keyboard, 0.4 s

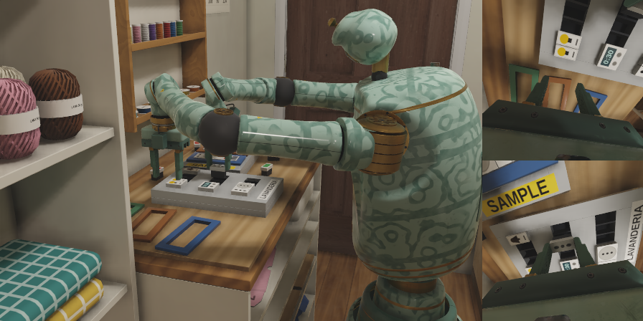R -64 438 1312, 0 100 0, 95 0 -31, 43. L -189 425 1202, 0 100 -1, 95 0 -30, 53. Base. Camera 532, 0 31 95, 100 0 0

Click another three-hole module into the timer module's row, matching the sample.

R> f18 w1 x10
